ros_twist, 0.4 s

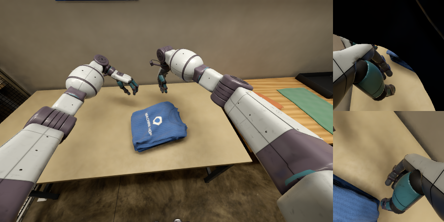R 853 -51 154, -54 -16 -83, 79 24 -56, 37, tips 21 29 153, 30 86 155, 5 86 154. L 838 192 163, -4 -21 -98, 19 96 -21, 24, tips 21 -36 153, 30 -80 155, 6 -80 155. Base. Head -5 48. Camera 177 -7 672, 67 -6 -74, -9 -100 0

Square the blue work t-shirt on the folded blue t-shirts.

right_twist: {linear: {x: 0.027, y: -0.037, z: 0.088}, angular: {x: 0.06, y: -0.25, z: 0.00}}
right_gripper: {position: 0.037}
right_thumb: {thumb_x: 0.000, thumb_y: 0.000, thumb_z: 0.000}
right_index: {index_x: 0.000, index_y: 0.000, index_z: 0.000}
right_middle: {middle_x: 0.000, middle_y: 0.000, middle_z: 0.000}
left_twist: {linear: {x: -0.001, y: -0.001, z: 0.001}, angular: {x: 0.00, y: 0.00, z: 0.00}}
left_gripper: {position: 0.024}
left_thumb: {thumb_x: 0.000, thumb_y: 0.000, thumb_z: 0.000}
left_index: {index_x: 0.000, index_y: 0.000, index_z: 0.000}
left_middle: {middle_x: 0.000, middle_y: 0.000, middle_z: 0.000}
cmd_vel: {linear: {x: 0.000, y: 0.000}, angular: {z: 0.000}}
head: {pan: 0.00, tilt: 0.00}
